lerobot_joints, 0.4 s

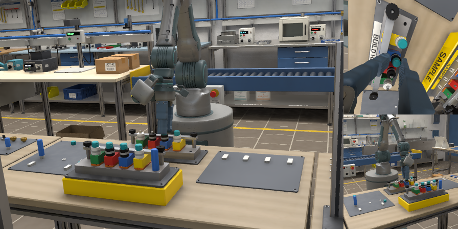R joints 5 11 130 -3 26 97, 465 -42 96, 21 -4 -98, 97 -15 21, 27. Torso joints 115. Base. Camera 1765 273 496, -95 -20 -25, -19 98 -6
{"j1.pos": 4.7, "j2.pos": 11.1, "j3.pos": 130.2, "j4.pos": -3.2, "j5.pos": 26.4, "j6.pos": 96.9, "grip.pos": 29, "t1.pos": 114.9, "forward.pos": 0.0, "left.pos": 0.0, "turn_left.pos": 0.0}

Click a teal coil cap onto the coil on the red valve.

{"j1.pos": 4.8, "j2.pos": 10.1, "j3.pos": 129.5, "j4.pos": -2.9, "j5.pos": 28.2, "j6.pos": 96.5, "grip.pos": 36, "t1.pos": 114.8, "forward.pos": -0.1, "left.pos": 0.0, "turn_left.pos": 0.0}
